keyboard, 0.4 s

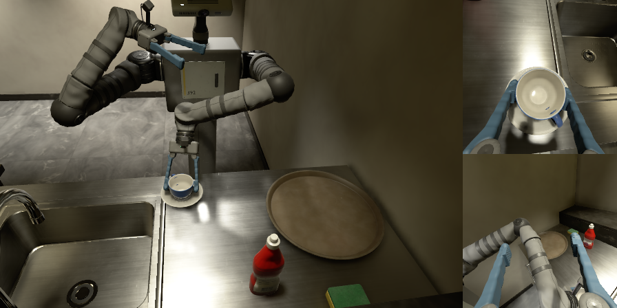R -106 314 889, 90 25 -36, -38 1 -93, 124. L -141 727 741, -3 78 -63, -100 0 5, 89. Camera 772, 3 61 79, 100 -5 0

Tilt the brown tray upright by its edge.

L> f1 z23
